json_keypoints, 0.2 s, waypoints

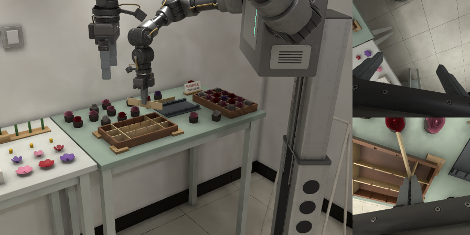R 510 -314 117, -1 0 -100, -40 -91 0, 2. L 555 304 453, 0 0 -100, 0 100 0, 110. Base. Camera 400 1273 738, -2 -91 -40, -100 2 1
{"right": {"points": [511.0, -314.1, 236.7, 514.7, -304.0, 116.7, 505.8, -324.3, 116.8]}, "left": {"points": [555.0, 304.1, 572.9, 554.9, 369.3, 453.0, 555.0, 239.3, 452.9]}, "base": [0.0, 0.0, 0.000]}

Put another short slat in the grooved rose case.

{"right": {"points": [527.0, -277.2, 237.0, 532.2, -269.2, 116.9, 521.0, -285.8, 117.0]}, "left": {"points": [555.2, 304.0, 572.9, 555.0, 369.1, 453.0, 555.1, 239.1, 452.9]}}
